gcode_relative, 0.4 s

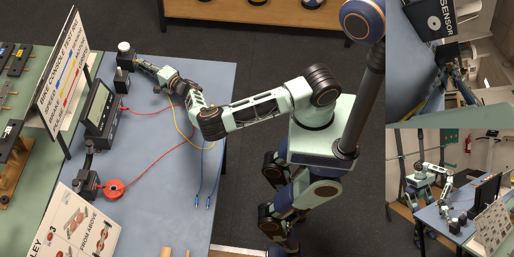R 708 -269 42, 84 -53 -8, 9 0 100, 11. Base. Camera 207 1069 1523, 13 -57 -81, -99 -17 -4

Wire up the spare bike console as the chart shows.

G91 G1 X7.6 Y-0.1 Z0.5 A0.0 B0.0 C0.0 S0.0
